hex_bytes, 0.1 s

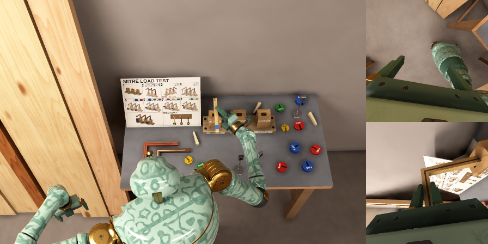R 96 1694 1005, -64 3 77, 4 100 -1, 19. L -573 1737 506, 3 100 -7, 91 0 42, 110. Base. Camera 1961, -4 87 49, 100 5 0

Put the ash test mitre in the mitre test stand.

802847804800800800FFF800800800800800800000800800800
